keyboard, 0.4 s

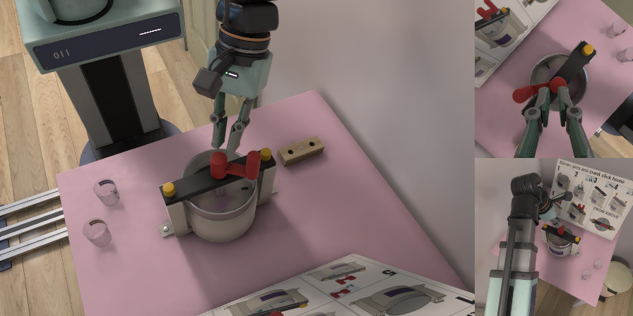R -5 438 320, -14 92 -36, -92 2 39, 12. Camera 1479, 2 84 55, 100 -3 0

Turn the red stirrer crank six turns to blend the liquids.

> d32 f22 w2 x12
